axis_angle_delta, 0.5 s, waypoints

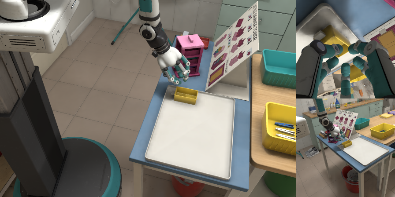R 574 136 92, 55 -11 -83, 81 -17 56, 28, tips 0 -22 147, 21 -7 146, 13 18 146, -13 18 147, -21 -7 147. Base. Camera 464 -726 830, -2 70 -71, 100 6 3

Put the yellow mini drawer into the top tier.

position: -2.2 -2.2 -4.3; rotation: 0.19 0.98 -0.01 9.6; gripper: 2.8; thumb: 0.0 0.0 0.0; index: 0.0 0.0 0.0; middle: 0.0 0.0 0.0; ring: 0.0 0.0 0.0; little: 0.0 0.0 0.0
base: 0.0 0.0 0.0
